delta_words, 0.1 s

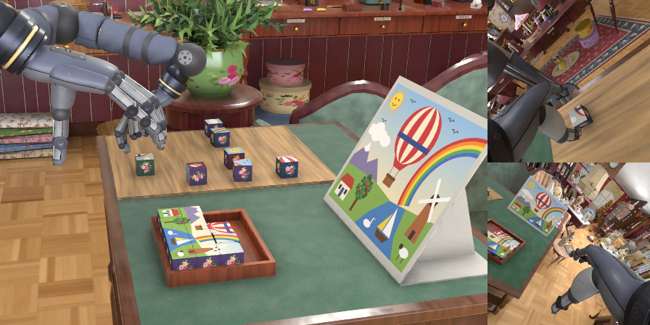R -159 265 773, 20 98 5, 95 -21 24, 96, tips 15 -12 123, 21 106 124, 4 106 125, -13 107 122, -28 104 102. L -218 502 1458, 0 100 -1, 97 1 23, 60, tips 15 -9 124, 24 -84 125, 7 -84 126, -10 -40 66, -22 -39 60. Camera 578, 1 35 94, 100 -2 0

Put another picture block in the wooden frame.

R right 0t500500500 L left 1 down 3 tipaway 0t500500500i500500500m500500500r500500500l500500500
